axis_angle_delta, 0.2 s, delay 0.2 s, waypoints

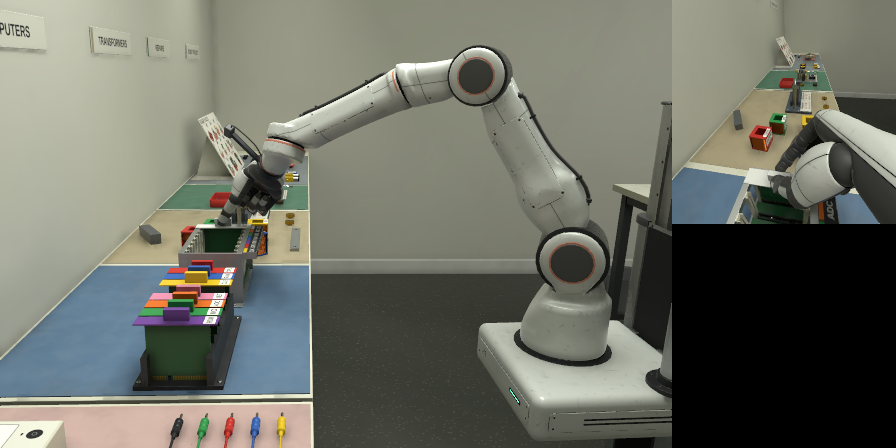R 716 -419 142, 58 -9 -81, -15 -99 0, 0, tips 22 53 176, 24 78 178, 9 64 89, -14 62 79, -32 59 72. Camera 566 961 492, -8 -96 -26, -100 8 2

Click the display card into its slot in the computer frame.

position: -0.1 0.0 -1.3; rotation: 0.05 0.31 -0.95 0.6; thumb: 0.2 1.5 -0.5; index: 0.2 -1.4 -0.5; middle: 0.0 0.0 0.0; ring: 0.0 0.0 0.0; little: 0.1 0.0 0.0
